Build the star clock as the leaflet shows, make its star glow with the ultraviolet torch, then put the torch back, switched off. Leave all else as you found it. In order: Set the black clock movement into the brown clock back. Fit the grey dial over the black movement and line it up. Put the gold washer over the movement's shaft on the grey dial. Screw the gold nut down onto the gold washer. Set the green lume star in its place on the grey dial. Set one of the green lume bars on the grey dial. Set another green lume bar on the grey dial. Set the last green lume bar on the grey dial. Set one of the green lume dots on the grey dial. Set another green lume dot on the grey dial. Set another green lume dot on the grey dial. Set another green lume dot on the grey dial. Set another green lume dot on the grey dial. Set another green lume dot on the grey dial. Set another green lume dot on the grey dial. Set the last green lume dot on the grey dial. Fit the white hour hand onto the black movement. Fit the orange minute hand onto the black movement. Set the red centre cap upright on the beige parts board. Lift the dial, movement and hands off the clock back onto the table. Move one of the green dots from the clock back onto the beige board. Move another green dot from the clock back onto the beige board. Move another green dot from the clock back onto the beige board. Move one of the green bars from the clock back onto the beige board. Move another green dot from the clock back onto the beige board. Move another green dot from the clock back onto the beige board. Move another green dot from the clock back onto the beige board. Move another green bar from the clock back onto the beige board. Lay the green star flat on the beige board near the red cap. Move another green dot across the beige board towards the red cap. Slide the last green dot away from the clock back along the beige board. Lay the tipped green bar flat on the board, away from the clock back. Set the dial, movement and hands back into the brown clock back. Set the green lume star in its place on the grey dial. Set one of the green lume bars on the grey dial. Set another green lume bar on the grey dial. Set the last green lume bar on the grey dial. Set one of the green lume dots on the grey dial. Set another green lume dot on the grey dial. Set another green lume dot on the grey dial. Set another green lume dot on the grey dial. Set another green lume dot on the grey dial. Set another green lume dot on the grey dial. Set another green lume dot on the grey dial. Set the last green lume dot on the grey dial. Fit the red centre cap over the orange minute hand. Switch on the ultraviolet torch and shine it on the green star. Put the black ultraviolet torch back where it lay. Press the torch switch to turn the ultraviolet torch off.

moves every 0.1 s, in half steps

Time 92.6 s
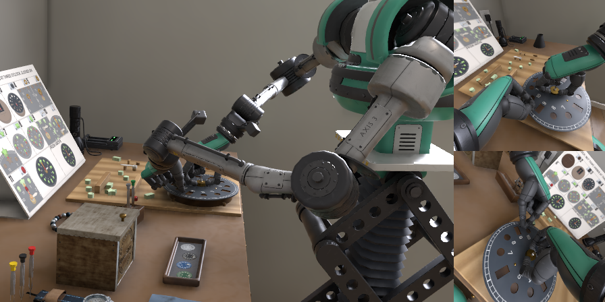C514 R495599535499600500404499473009t520530607i518563608m507545563r490543556l478542551e553534619 L483595518544582537564500424000t516457623i517449625m506455563r489457556l478458551e547559435

hold
R500498504501502498500
Li508536478
hold
R498500503500502500500 Lt504466481
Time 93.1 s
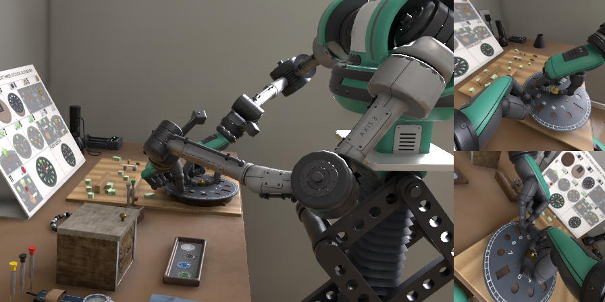C514 R495599535500600500403500474009t520530607i518563608m507545563r490543556l478542551e553535619 L483595518544582537564500424000t516457623i517449625m506455563r489457556l478458551e547559435

R500500504500514500500
R500500504500526500500
R500500504500534500500 Li508537477
R500500504501532498500e490518482
R499500506501522498500
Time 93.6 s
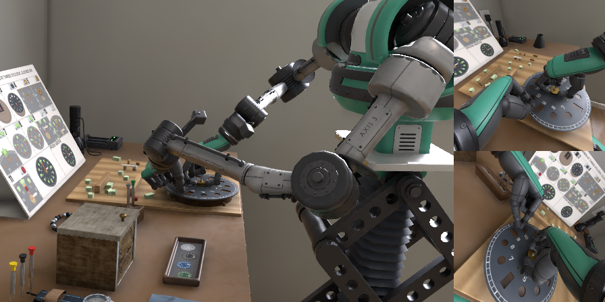C514 R495599534500600499400500496008t520531607i518563608m507545563r490543556l478542551e552539615 L483595518544582537564500424000t516456623i517449626m506455563r489457556l478458551e547559435

hold
hold
hold
R500498507t499504498i500494497 L499502497
Rt500499500i500499500 L498494496
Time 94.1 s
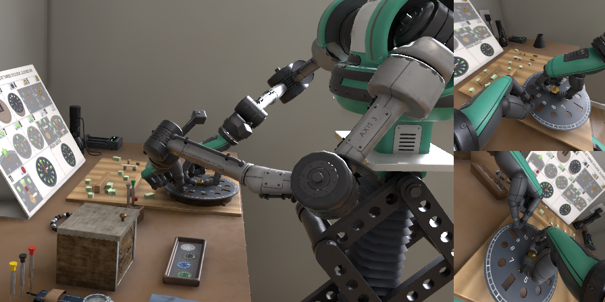C514 R495599535500600500400500498007t521531607i518563608m507545563r490543556l478542551e551539615 L483595517544582537564500424000t515456623i517448626m506455563r489457556l478458551e547559435

R501494506i500501500 L494482491
R501492506t500498501i500502500 L491464485
R501488503t499497501i500503500 L494440475498500503500t507467482
R497480501500498500500t499497500i500503500 L502422466493500507500
R486456496503490499500t498495499i500505500m500499504r500500503l500499503 L509410447490502513500
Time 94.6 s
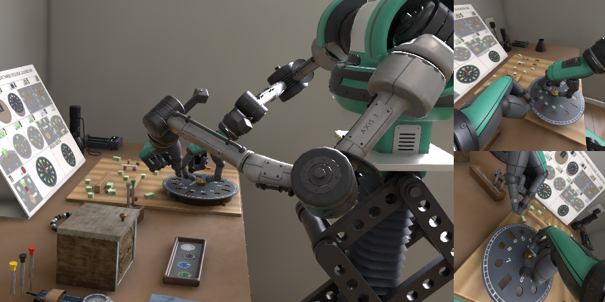C514 R495596535500600500400500497013t520527607i518566608m507545563r490543556l478542551e551538615 L482581511540585534565500424000t512455623i517449626m506455563r489457556l478458551e545556430

R468438492504478500500t498497499i499504499m500499506r500499504 L513406430486504515500t507469483i507535479
R432444484506464501500t498498499m500500506r500498507l501498506 L514408417485504517500t507473485i507531482m500499499r500499499l500500499
R400466478509452501500t498500500i499500500m499500506l500499503 L514412412484504518500t505481490i505524488m500499498r500499498l499499498
R384488475510446504500m499500506r500500503l500500503e441480470 L515416408484504518500t504488494i504517493m500499497r500499498
R382504474509444505500t499500500r500500502l500500502e440482463 L514418405484504518500t503495497i503508497r500499498l500499498
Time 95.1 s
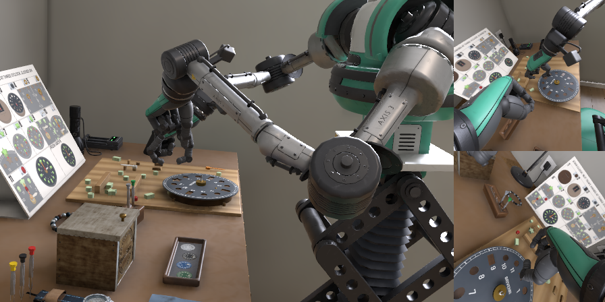C514 R473587531497600507408500460017t517525607i517569608m506544573r490541563l478540557e541533612 L486558489526594521563500422000t513457623i517449625m506454560r490456554l477457549e547549414

R384520475509446505500r500500502 L516422402487504518500t502500499i502502500m500500499r500500499l501500500
R385532476507446507500 L517426400487504518500m500501503r500501502l501502503
R393546476505446508500r500500502l501500501 L518430398484504518500m500502505r500502504l501502504
R402554480505446508500 L517434396484504518500m500501506r500502505l501502504e533460447
R428554486504458509500 L519440394485504517500t500498499m500501505l501501503
